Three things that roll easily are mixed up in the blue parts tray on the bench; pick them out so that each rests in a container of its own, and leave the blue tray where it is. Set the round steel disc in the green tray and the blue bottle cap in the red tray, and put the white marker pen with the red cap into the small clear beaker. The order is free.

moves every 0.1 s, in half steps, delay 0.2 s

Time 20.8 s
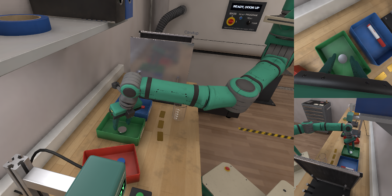C534 R474636399480594527581500559058e585576376

R500470563497476495500
R499484571498470493494
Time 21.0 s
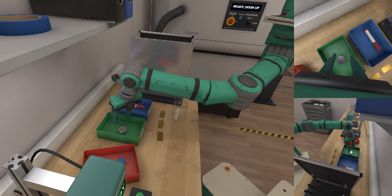C534 R474630403479595525577500564051e585572376

R498494573496466492500
R497500577496468492494e476484526
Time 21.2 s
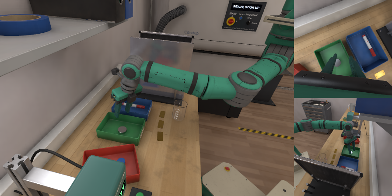C534 R474628411479595521569499572045e583571377

R498502575496468492500
R498500573496468494493
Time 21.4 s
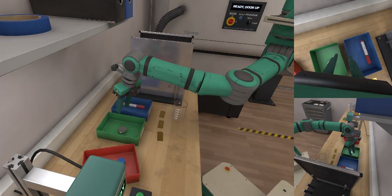C534 R473628420479596517559499580039e581570380

R498500575496468494500
R498502575496466492496
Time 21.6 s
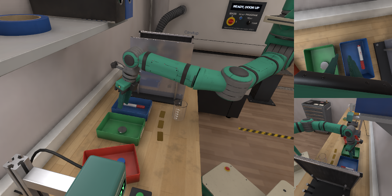C534 R473628428479597512549499587032e578568384

R499510578496468492500e466488552
R499518571496472494500e468492550
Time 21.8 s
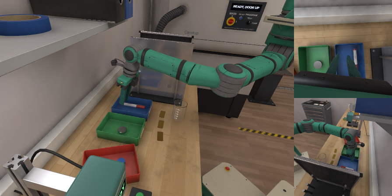C534 R473629436481598508537499593028e574568389

R500532557497482497500e478508539
R499544540499492497500
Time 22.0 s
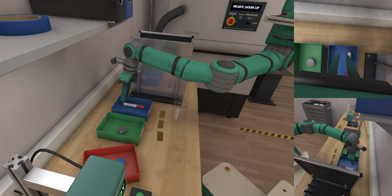C534 R473631444482598504526500597028e570566395

R499538521
R499524508
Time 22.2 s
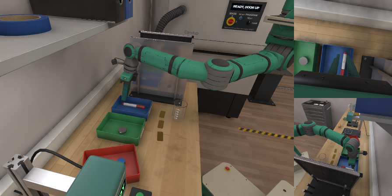C534 R473636449483599503523501597028e569569398

R500512500
R500504500
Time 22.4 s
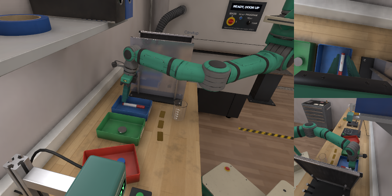C534 R473638450483599503523501597028e568570399

hold
R500500500
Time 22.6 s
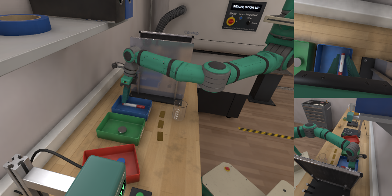C534 R473639450483599503523501597028e568571399

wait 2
R501506498
R501514498502500501503
R501518498
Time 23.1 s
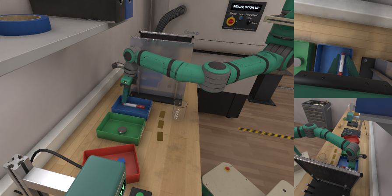C534 R473639450483599503523501597028e569571399

R502518501
R502514501
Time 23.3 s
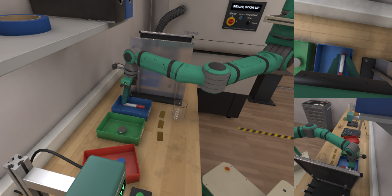C534 R473641450483598504523500597031e569573398

R501510498
R498514493
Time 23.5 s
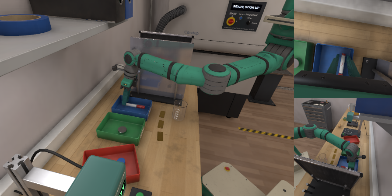C534 R473643450483598504523500597031e569574398

R497518490
hold
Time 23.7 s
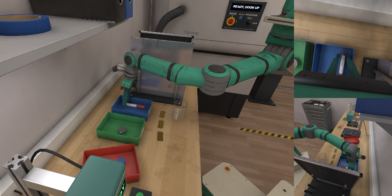C534 R473644449483598504523500597031e569575398

R501502498
R500500500500500500469
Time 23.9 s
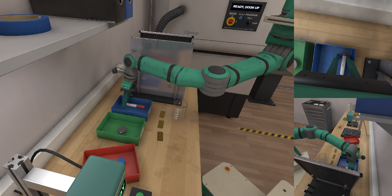C534 R473646448483598504523500597031e569575398

hold
hold
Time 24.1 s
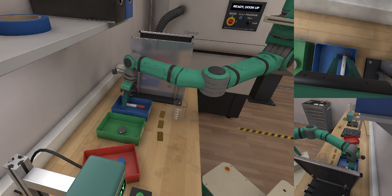C534 R473646448483598504523500597029e569576398

hold
hold
